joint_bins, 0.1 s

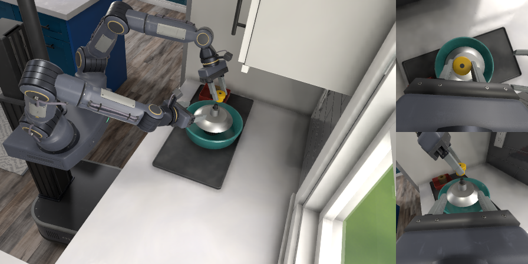R joints 4 26 11 96 61 35 76, 586 -50 189, 50 78 -37, 84 -54 0, 75. L joints -43 48 -56 60 37 62 141, 658 69 191, 44 -27 -86, -53 -85 -1, 42. Torso joints 495. Base. Camera 705 -914 955, -8 70 -71, 97 21 10

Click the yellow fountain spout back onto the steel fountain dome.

128 128 128 128 128 128 128 174 127 128 129 129 128 127 129 75 128 128 128 128
